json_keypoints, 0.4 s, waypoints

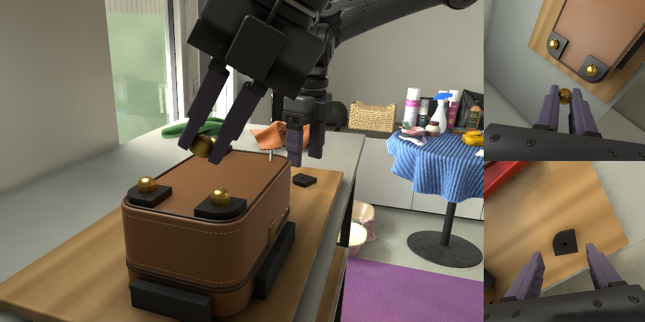R 384 -166 76, 0 0 -100, -51 -86 0, 61. L 449 258 222, 47 1 -88, -87 -18 -46, 19. Base. Camera 342 583 319, 21 -92 -33, -97 -22 0
{"right": {"points": [383.5, -165.3, 196.5, 404.4, -130.8, 76.4, 363.0, -200.7, 76.6]}, "left": {"points": [393.1, 256.5, 328.0, 432.6, 254.7, 213.1, 466.1, 261.5, 230.9]}, "base": [0.0, 0.0, 0.000]}

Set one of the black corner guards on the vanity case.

{"right": {"points": [383.2, -163.9, 153.3, 404.1, -129.4, 33.2, 362.7, -199.3, 33.4]}, "left": {"points": [393.2, 256.5, 328.1, 436.5, 255.4, 215.2, 462.4, 260.7, 229.0]}, "base": [-0.1, -0.1, 0.000]}
